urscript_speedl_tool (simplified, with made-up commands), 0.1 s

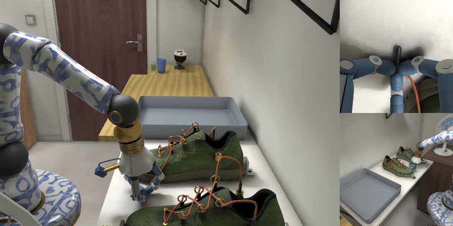R -60 488 636, 18 98 7, 15 -9 98, 4, tips 0 -10 131, 9 6 131, -7 5 131. Base. Camera 1567, 0 37 93, 100 -1 0

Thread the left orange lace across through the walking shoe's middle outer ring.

speedl(in_tool([-0.009, 0.006, -0.055, 0.00, 0.00, 0.00]), a=5)
rq_move(252)
set_thumb([0.000, 0.000, 0.000])
set_index([0.000, 0.000, 0.000])
set_middle([0.000, 0.000, 0.000])
set_base([0.000, 0.000, 0.00])
